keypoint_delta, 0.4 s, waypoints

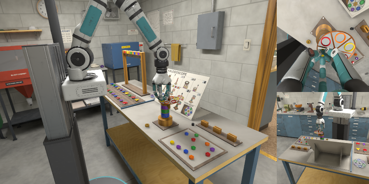R 118 347 899, 1 100 0, 28 0 -96, 8, tips 0 -12 147, 11 -4 146, 7 10 146, -8 10 147, -12 -4 147. Base. Camera 535, -2 32 95, 100 6 0

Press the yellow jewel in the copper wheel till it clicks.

R499513500498499495496499504t500501500i499500500m500499500r502499500l503501499
